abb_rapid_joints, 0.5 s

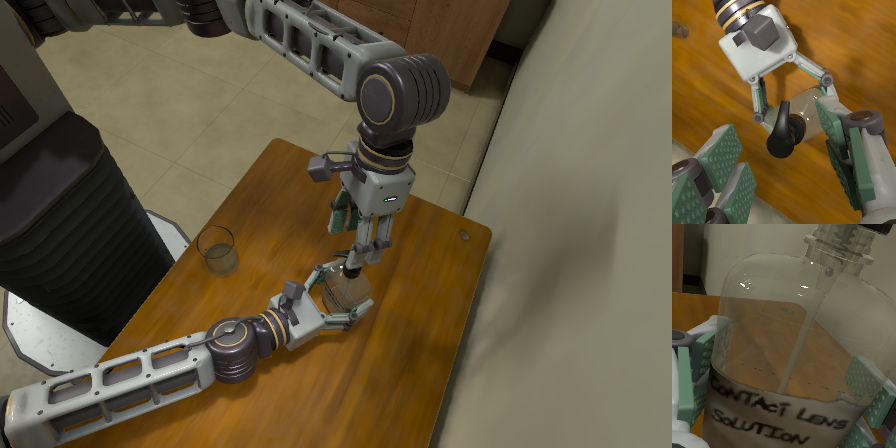R joints 71 23 -86 71 -41 12 -67, 757 107 843, 48 84 -25, 87 -50 0, 80. L joints 105 15 -95 42 113 -93 75, 746 109 1023, 0 -24 -97, -73 67 -17, 56. Torso joints 207. Camera 802 -172 1524, -16 50 -85, 90 43 8
T_ROB_R: MoveAbsJ [71.2,22.7,-86.4,70.9,-40.7,11.9,-67.1], vmax, fine, tool0;
T_ROB_R: g_MoveTo 79.8;
T_ROB_L: MoveAbsJ [105.4,15.0,-94.9,42.0,112.7,-93.4,75.4], vmax, fine, tool0;
T_ROB_L: g_MoveTo 55.9;
Set_torso [207.1];

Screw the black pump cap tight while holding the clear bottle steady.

T_ROB_R: MoveAbsJ [71.3,22.6,-87.1,70.6,-40.8,12.0,-66.9], vmax, fine, tool0;
T_ROB_R: g_MoveTo 73.9;
T_ROB_L: MoveAbsJ [107.3,11.0,-98.6,42.9,105.3,-94.0,67.6], vmax, fine, tool0;
